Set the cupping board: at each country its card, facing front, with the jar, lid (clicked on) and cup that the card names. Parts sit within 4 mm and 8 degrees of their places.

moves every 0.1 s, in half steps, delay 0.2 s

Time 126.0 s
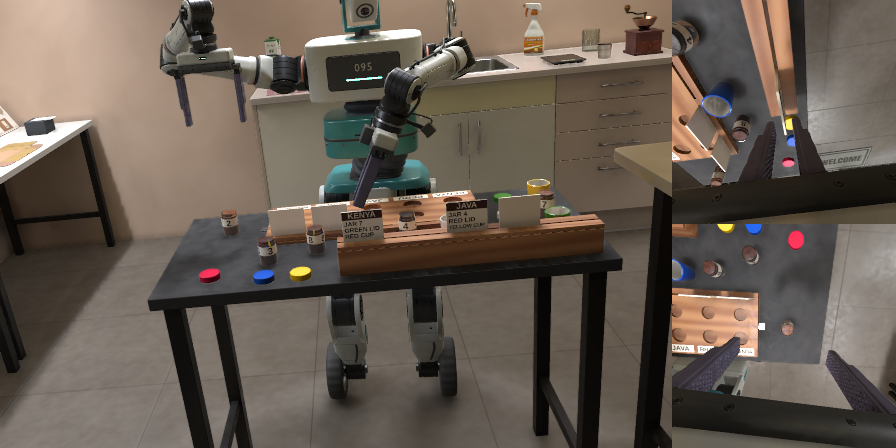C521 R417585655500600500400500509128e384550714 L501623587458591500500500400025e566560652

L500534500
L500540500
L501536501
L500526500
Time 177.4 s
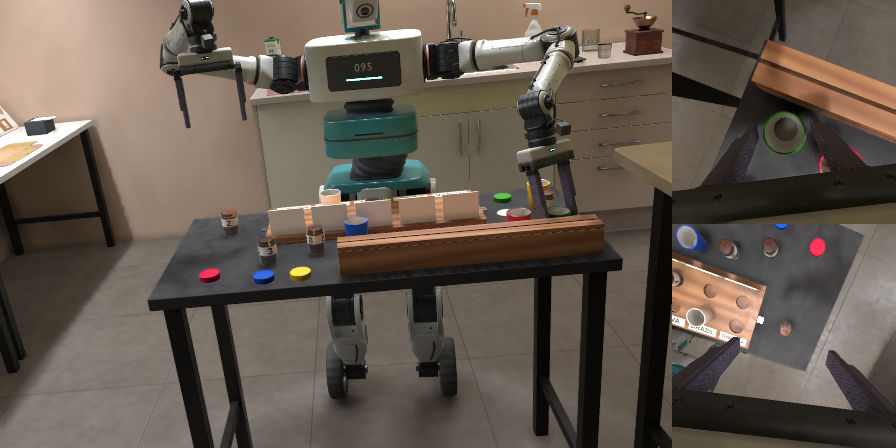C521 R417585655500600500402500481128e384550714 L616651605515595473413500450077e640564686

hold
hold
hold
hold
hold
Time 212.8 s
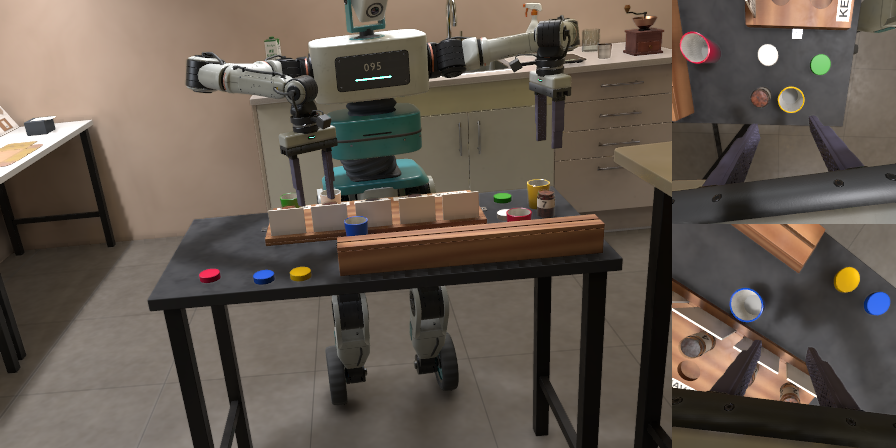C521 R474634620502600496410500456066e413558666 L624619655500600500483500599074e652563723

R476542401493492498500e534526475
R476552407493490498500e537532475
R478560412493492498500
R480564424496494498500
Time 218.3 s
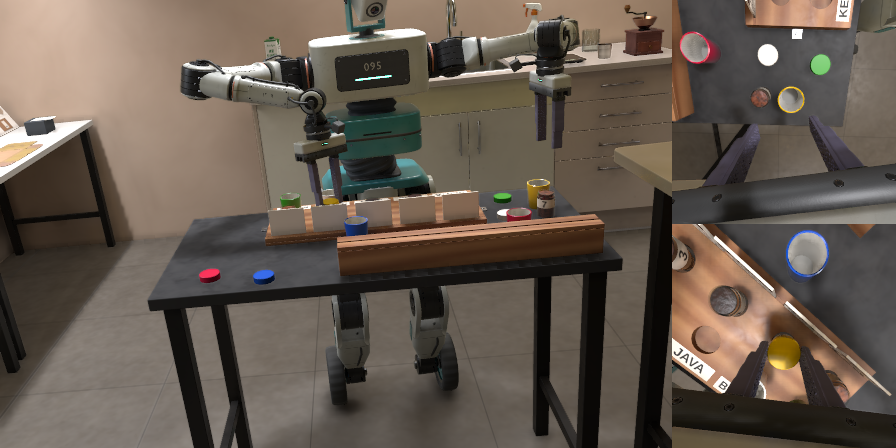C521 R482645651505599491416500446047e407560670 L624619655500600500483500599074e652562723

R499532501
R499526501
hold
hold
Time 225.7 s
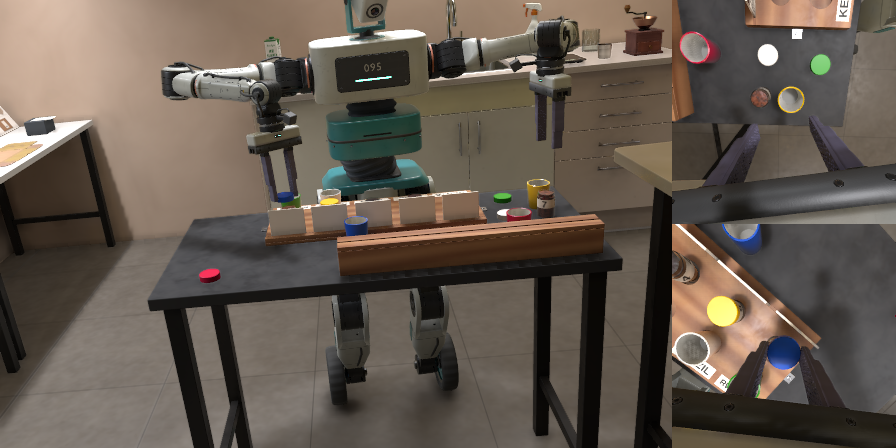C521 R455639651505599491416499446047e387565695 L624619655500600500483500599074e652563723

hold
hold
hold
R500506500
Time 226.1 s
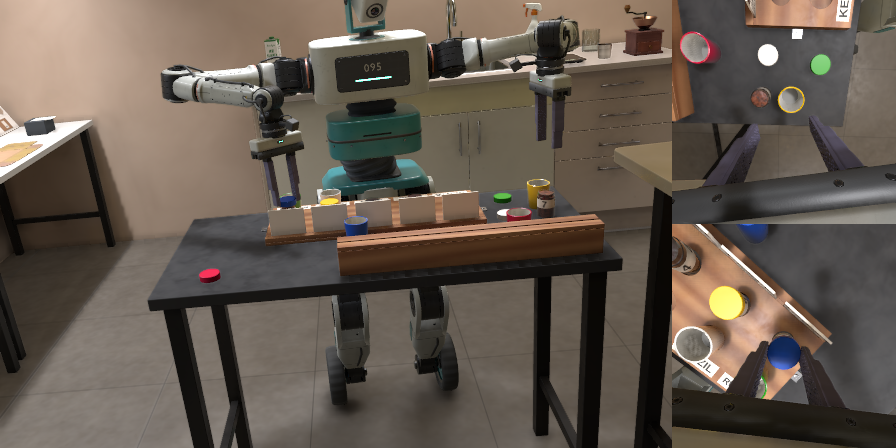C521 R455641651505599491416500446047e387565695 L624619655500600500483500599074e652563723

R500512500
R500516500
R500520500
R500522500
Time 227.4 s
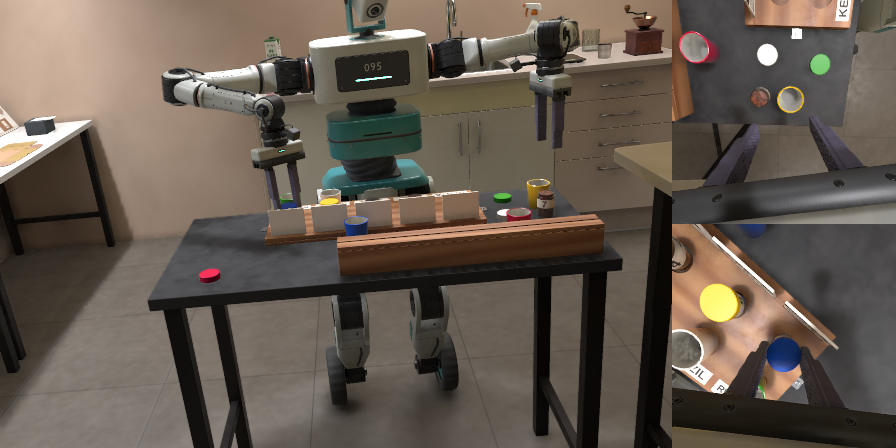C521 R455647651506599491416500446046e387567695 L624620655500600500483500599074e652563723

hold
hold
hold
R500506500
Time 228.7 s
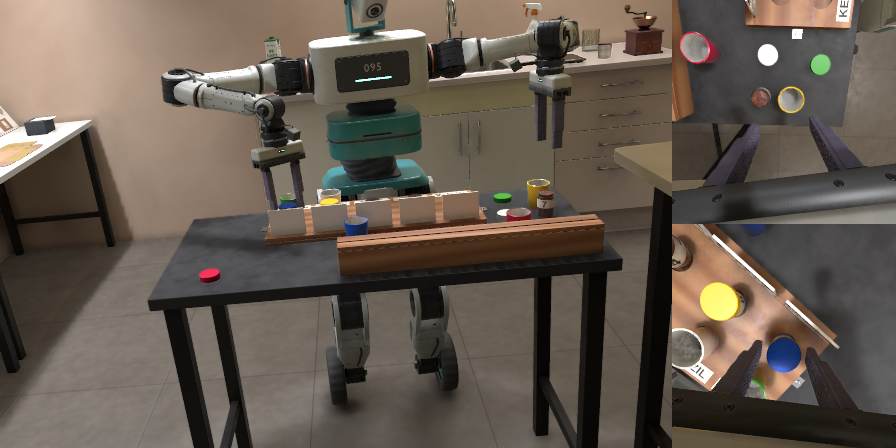C521 R455644651506599491416500446064e387567695 L624619655500600500483500599074e652563723

R471440462e497482508
R455460441e501488501
R443486425e503496495
R438500416e505496490
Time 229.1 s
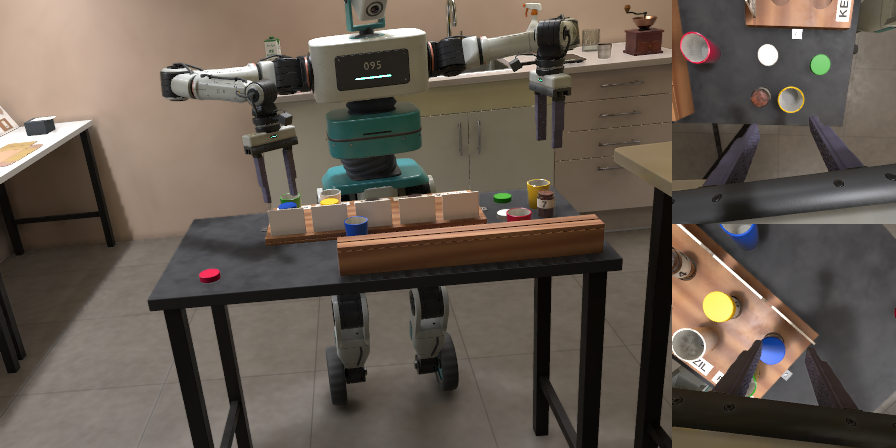C521 R447635642506599491416500446064e387564696 L624619655500600500483500599074e652562723

R437508414
R438514416
R438520416
R438524416
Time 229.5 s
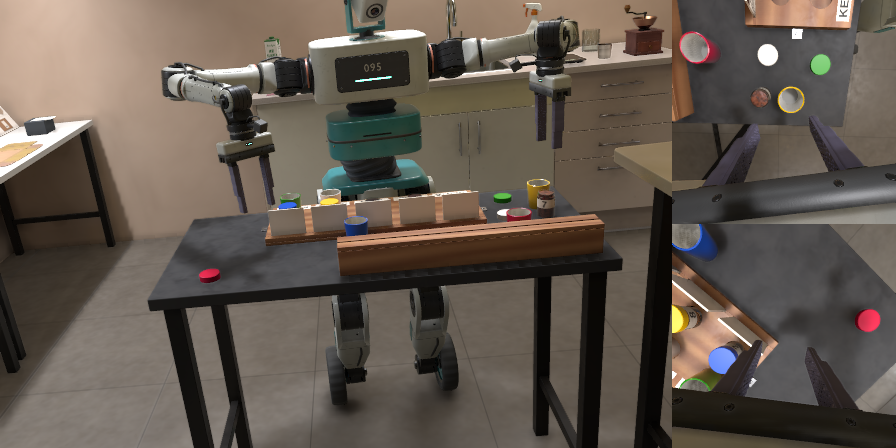C521 R434637623506600492416501446064e389564692 L624619655500600500483500599074e652563723

R440528417
R441534419
R442540420
R445550426
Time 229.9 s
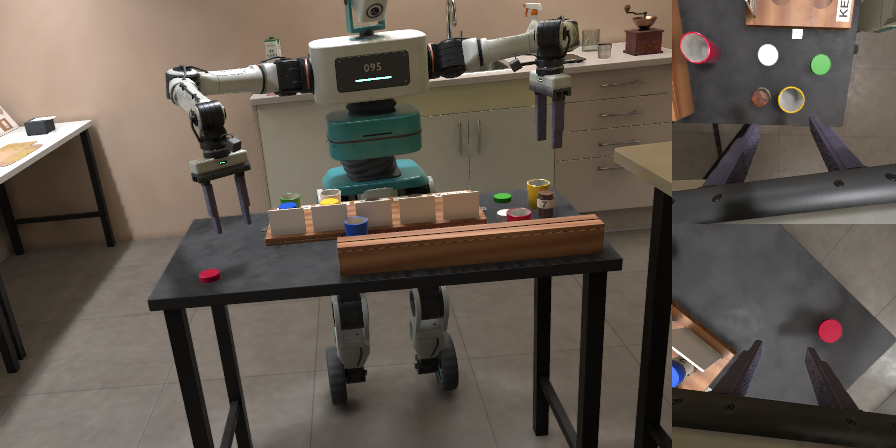C521 R421643605506599492416501446064e394565683 L624619655500600500483500599074e652563723

R451554434e542522451
R467550454
R483540475
R493524490
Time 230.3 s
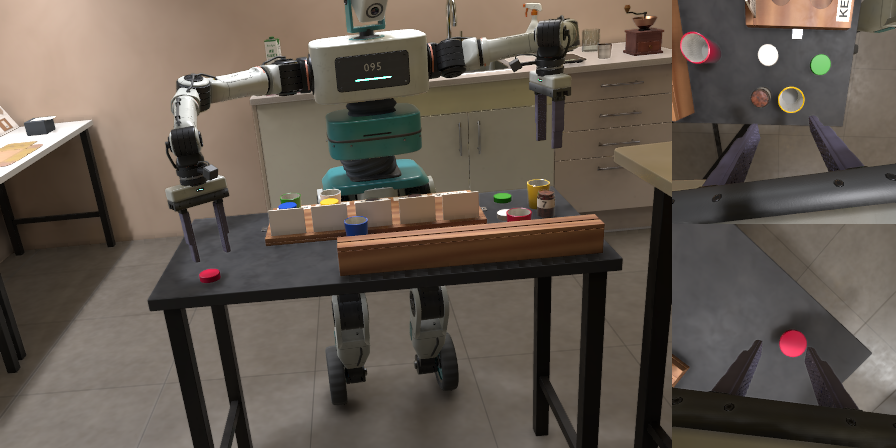C521 R413652594506599492416501446064e403570673 L624619654500600500483500599074e652563723

hold
hold
hold
R499514501
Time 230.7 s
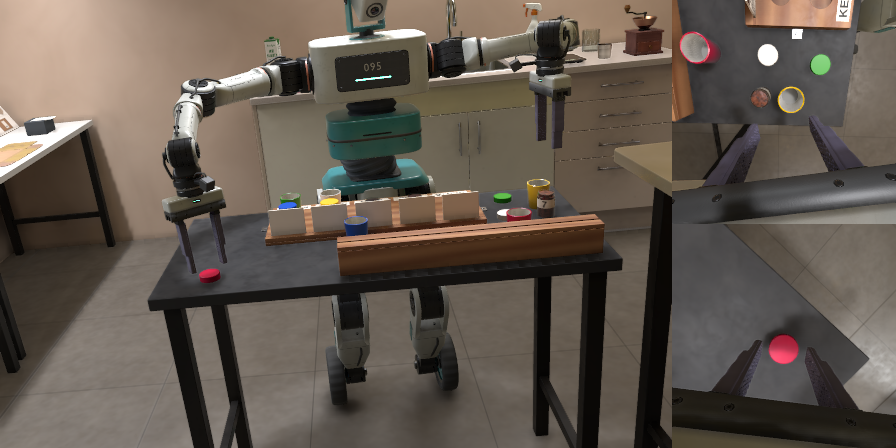C521 R412655592506599491416500446064e404572671 L624619655500600500483500599074e652563723

R499526501
R500530500
R500524500
R500516500
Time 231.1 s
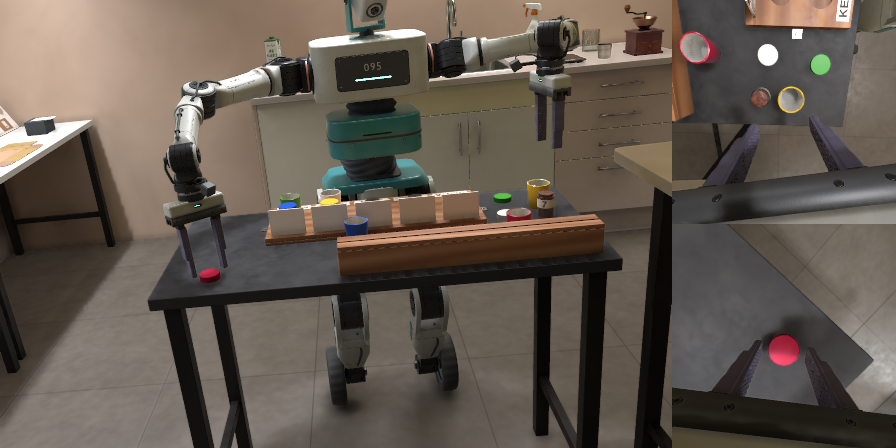C521 R411659592506599491416500446064e405574671 L624619655500600500483500599074e652563723

hold
hold
R500500500500500500472
hold
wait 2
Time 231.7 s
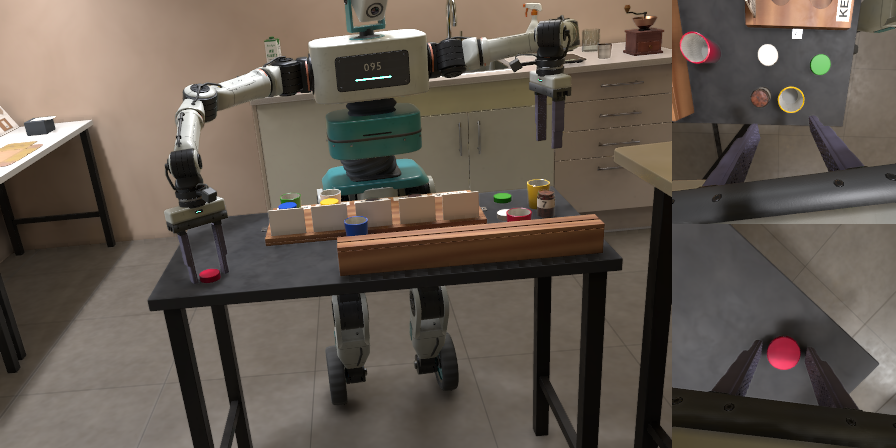C521 R411661592506599491416500446064e405575671 L624619655500600500483500599074e652563723

hold
hold
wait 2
R501482501
R507462505
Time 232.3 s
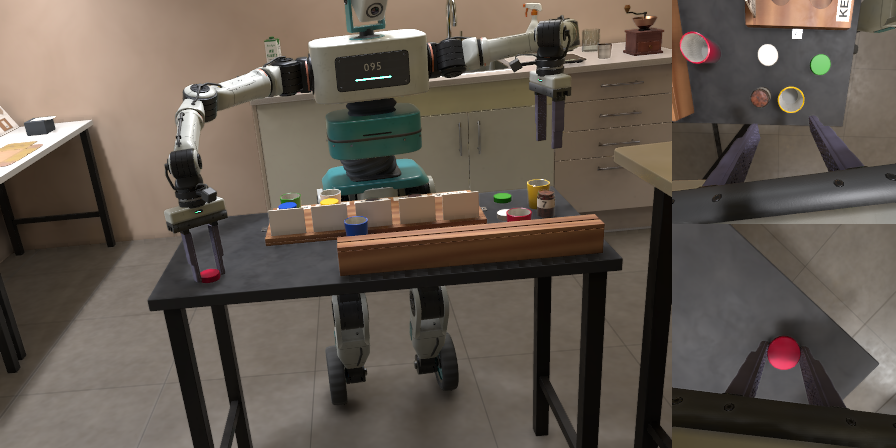C521 R411661592506599491416500446047e405575671 L624619655500600500483500599074e652563723

R529444517
R553438533e474460528
R571442544e477460526
R582452550
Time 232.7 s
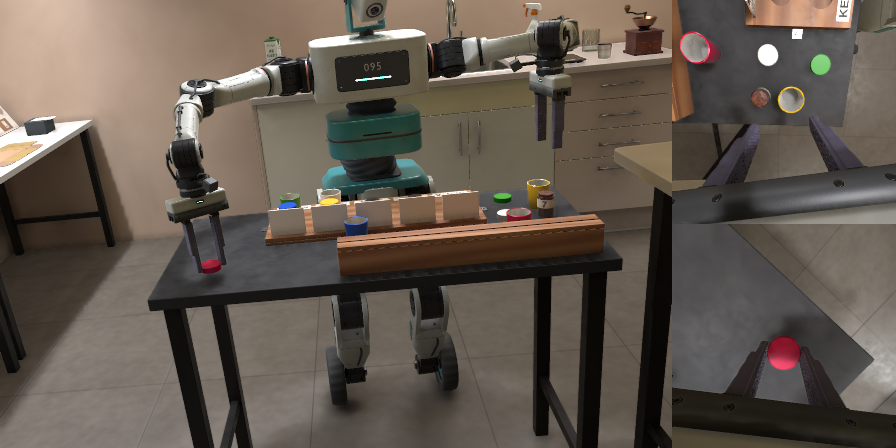C521 R418651596505599491416499446047e401569675 L624619655500600500483500599074e652563723

R588462550
R589468552
R590472553
R592476555e503480500
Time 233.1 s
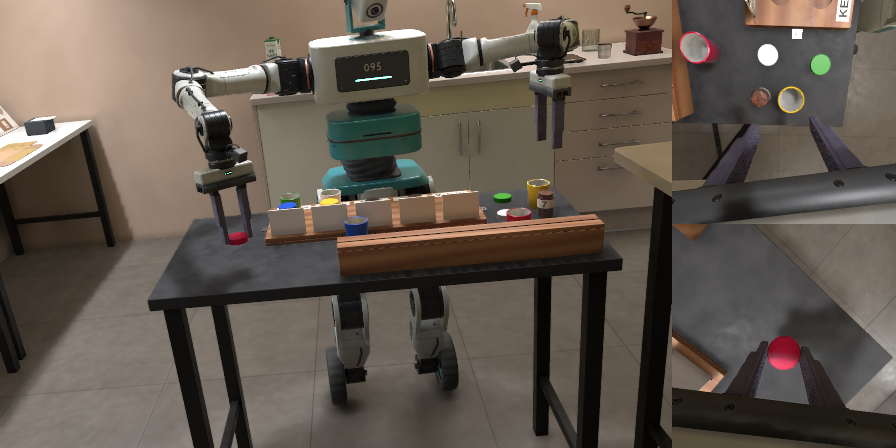C521 R436642607505599490416499446047e398564679 L624619655500600500483500599074e652563723

R590480553e510482491
R593484553e513482488
R593488553e521482481
R593490553
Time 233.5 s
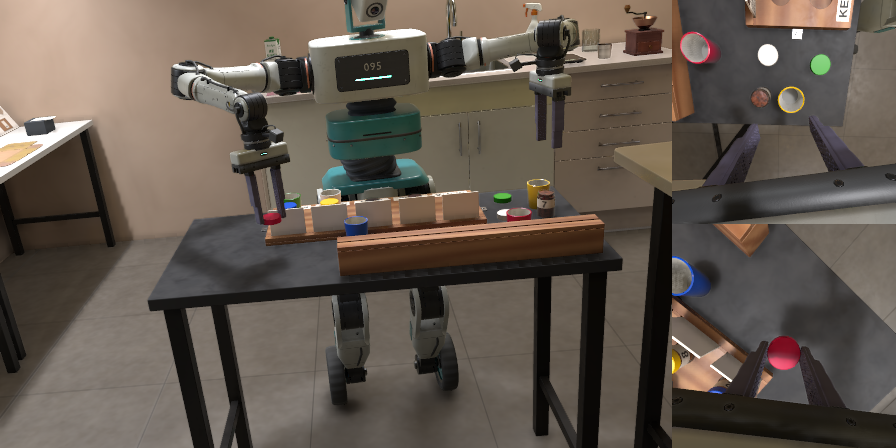C521 R453637618505599491416499446047e400560678 L624619655500600500483500599074e652563723

R593492553
R593494556
R593498556
R593498553e555480462
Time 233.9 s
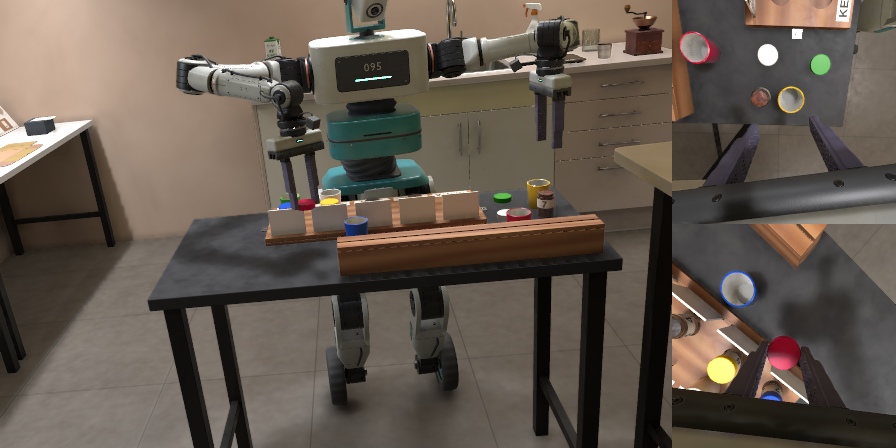C521 R474635630505599491416499446047e407557671 L624619655500600500483500599074e652563723

R593500553
R592502555
R590510553
R585516550
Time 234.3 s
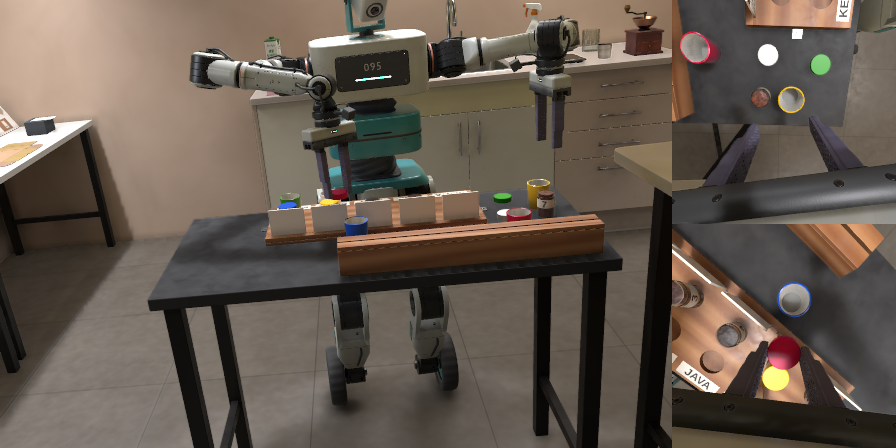C521 R494635642505599491416499446047e421553663 L624619655500600500483500599074e652563723

R558524534
R529528517e529506487
R511520506
hold
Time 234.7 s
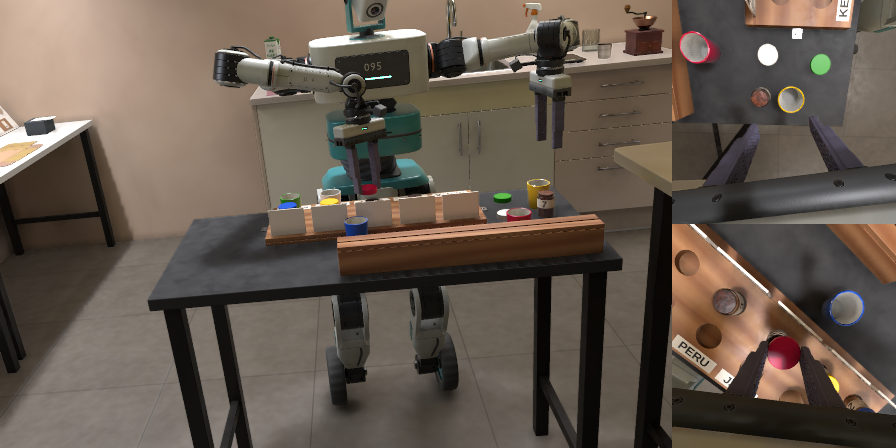C521 R509640651505599491416499446047e433554657 L624619655500600500483500599074e652563723

hold
hold
hold
R499504499
R499510499
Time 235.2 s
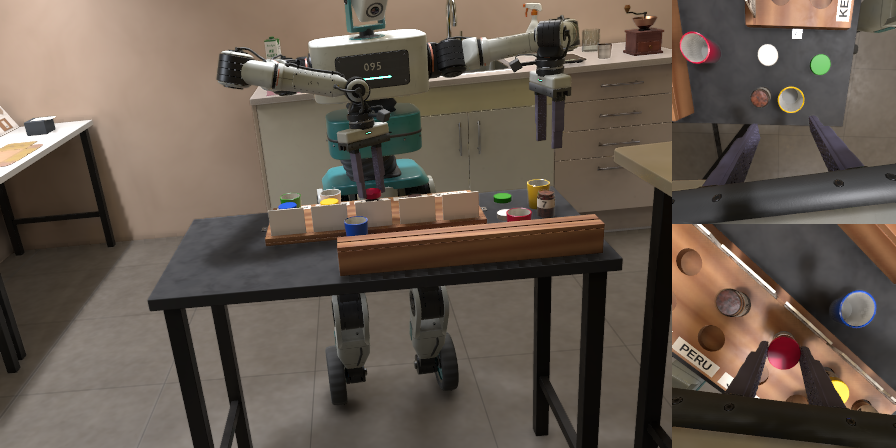C521 R510641651505599491416500446047e434554657 L624619655500600500483500599074e652563723

R499518499
R500520500
R500522500
R500524500
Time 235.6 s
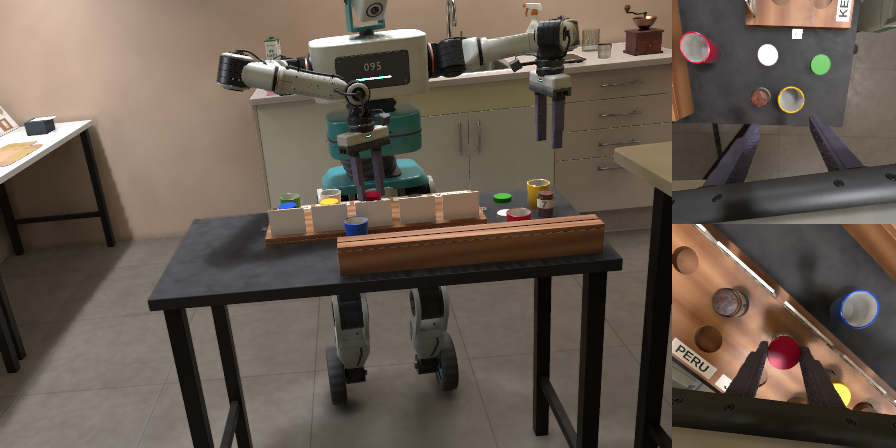C521 R510644651505599491416500446047e434556656 L624619655500600500483500599074e652563723

R499524501
R499532501
R499534501
hold
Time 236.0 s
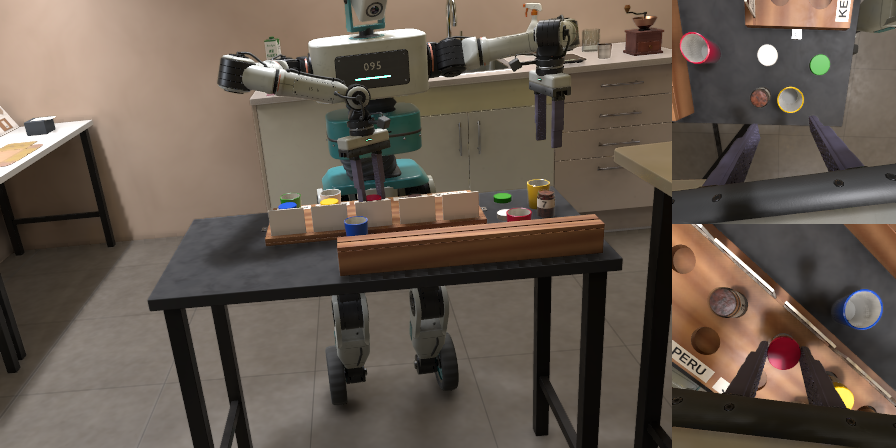C521 R510647651506599490416500446048e434557656 L624619655500600500483500599074e652563723

hold
hold
R499504501
R499490501
R499486501
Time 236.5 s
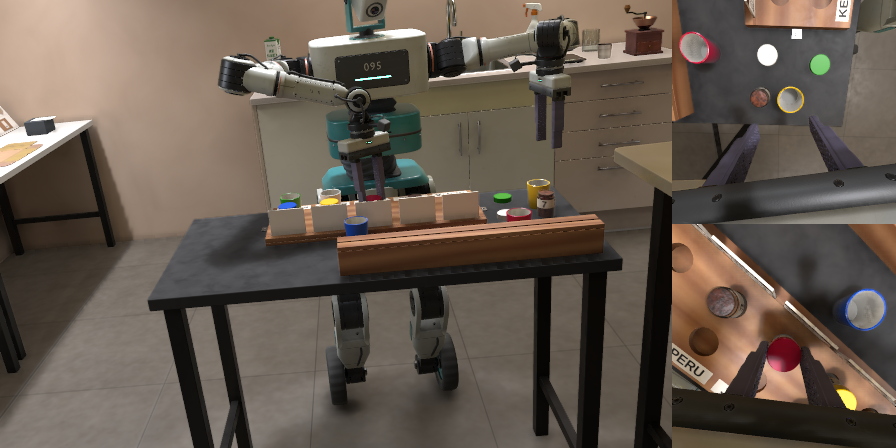C521 R510647651506599490416500446047e434558656 L624619655500600500483500599074e652563723

hold
hold
hold
R500506500
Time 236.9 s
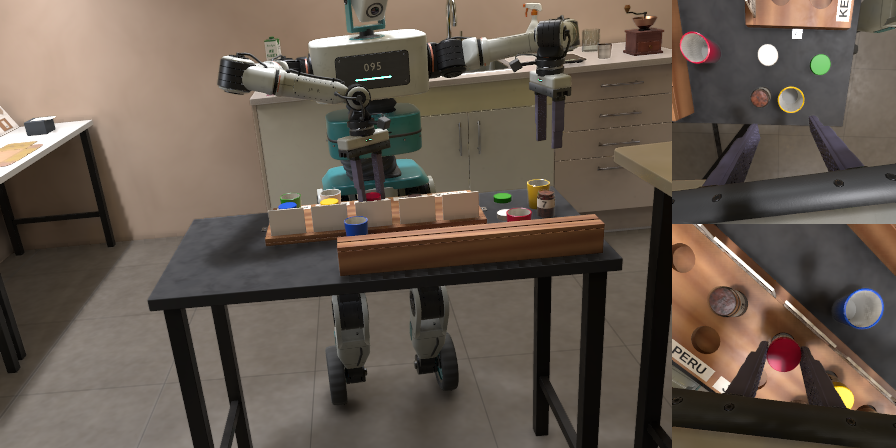C521 R510645651505599491416500446047e434557656 L624619655500600500483500599074e652563723

R500512500500500500517
R500510500
hold
hold
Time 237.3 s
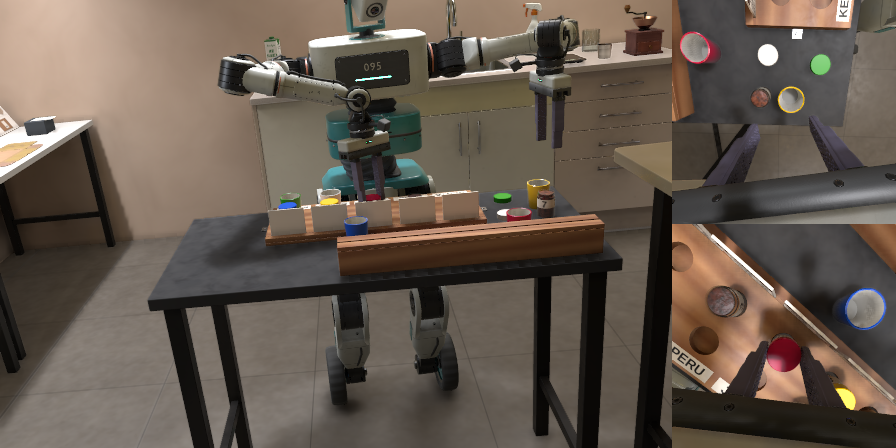C521 R510647651505599491416500446064e434558656 L624619655500600500483500599074e652563723

hold
hold
R500486500
R499468499e495476507
R495448486
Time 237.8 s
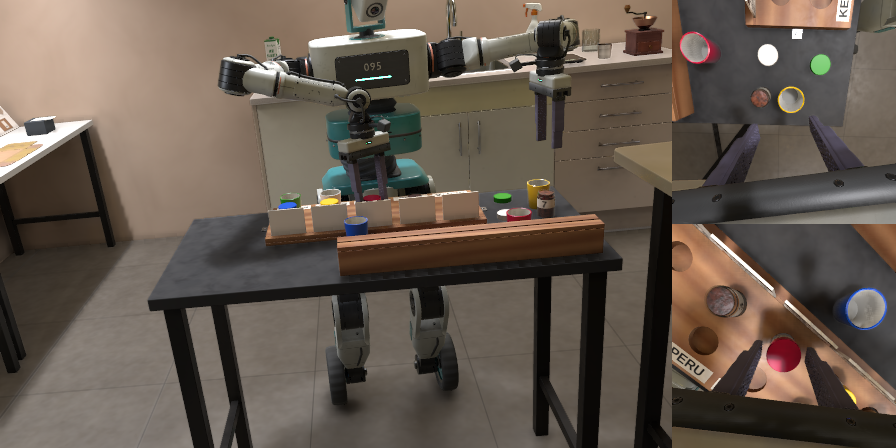C521 R510646651505599491416500446064e434557656 L624619655500600500483500599074e652563723

R488436468504500502512
R479446444505500503500
R470470425507500505500
R467490415507500505500
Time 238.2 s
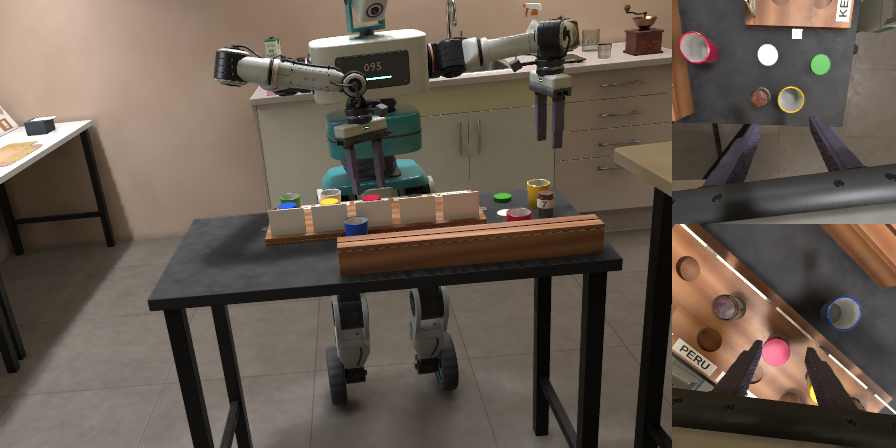C521 R507634644504600493416500446067e431552658 L624619655500600500483500599074e652563723

R468506413507500505500
R470526422504500504500e513516491
R477542435504500504500
R485544460
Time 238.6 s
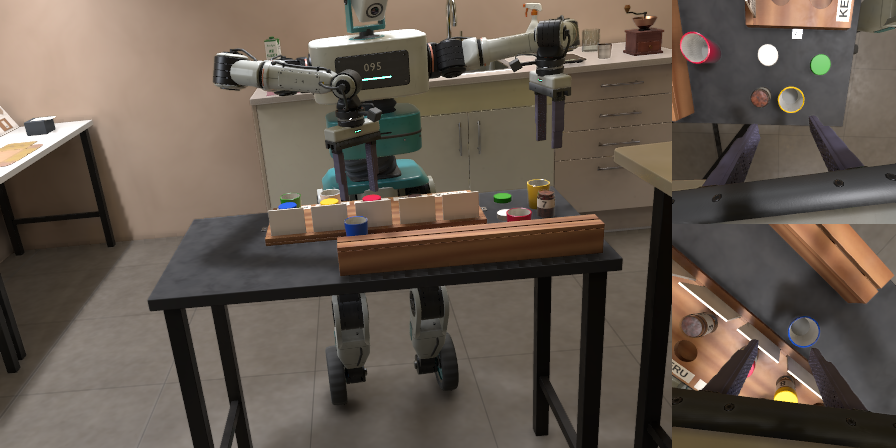C521 R500636624501600499416500446076e432556657 L624619655500600500483500599074e652563723

R492536483
R499518496
R500506500
hold
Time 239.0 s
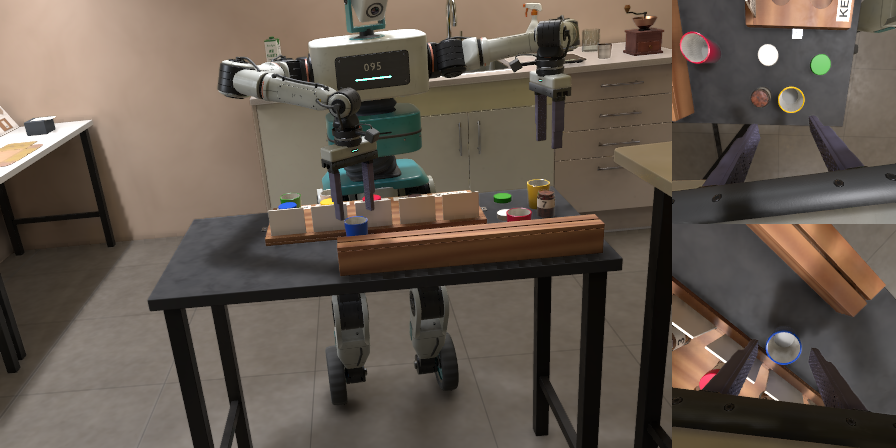C521 R498642621500600500416500446076e434560656 L624619655500600500483500599074e652563723

hold
R500518503
R500536503
R499542501
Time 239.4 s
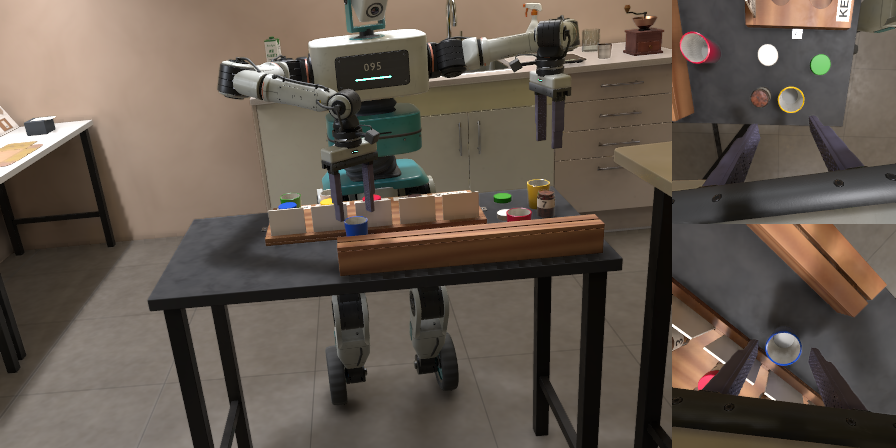C521 R498645621500600500416500446076e433561656 L624619655500600500483500599074e652563723

R499536499
R500522500
hold
hold
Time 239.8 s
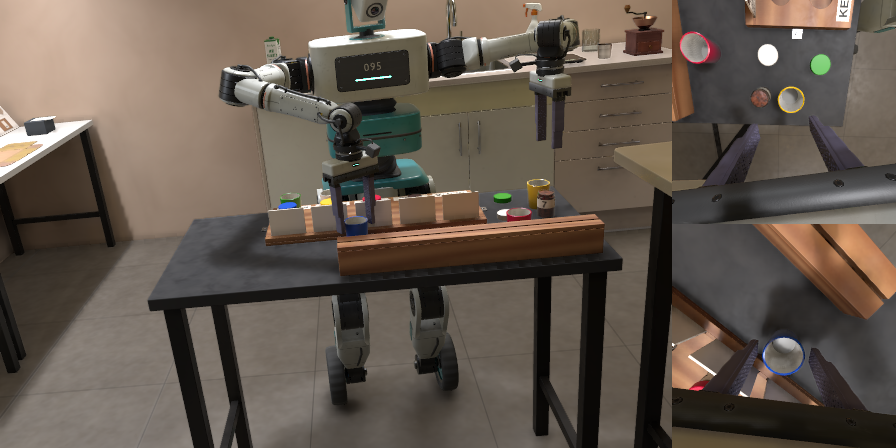C521 R498651621500600500416500446076e434565655 L624619655500600500483500599074e652563723

R500500500500500500478
hold
hold
hold
hold
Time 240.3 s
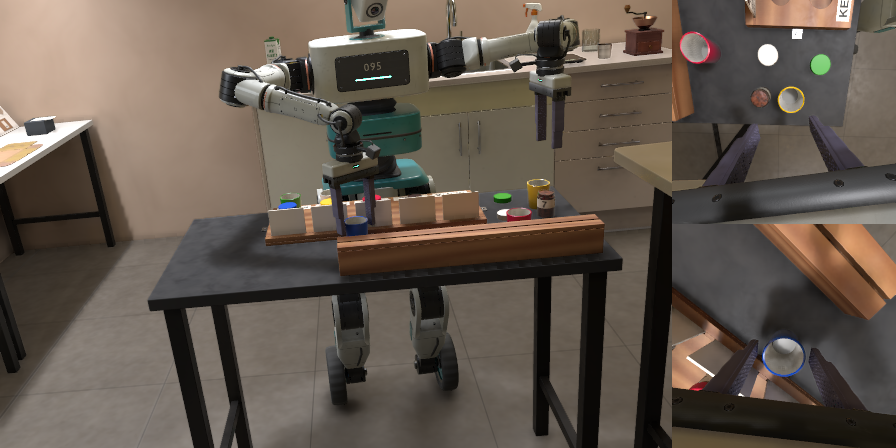C521 R498651621500600500416500446057e434565655 L624619655500600500483500599074e652563723

hold
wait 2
R500482500
R500462500
R501434504e495464507
